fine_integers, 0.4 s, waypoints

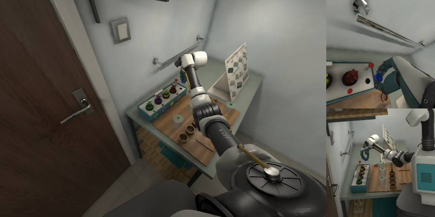R 642 -504 136, 3 0 -100, 95 -30 3, 23, tips 15 27 124, 24 64 126, 7 64 125, -10 43 56, -22 42 51. Base. Head -28 45. Camera 87 -44 623, 59 -33 -74, -47 -88 2
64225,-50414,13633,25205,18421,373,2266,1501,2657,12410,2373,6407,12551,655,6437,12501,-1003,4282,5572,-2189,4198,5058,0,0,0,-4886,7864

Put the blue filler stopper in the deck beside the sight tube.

64337,-50362,13606,25204,18424,345,895,1613,4155,12024,2250,5729,12343,621,5643,12201,-1015,4304,5542,-2144,4175,5096,-2109,-1820,364,-4879,7863
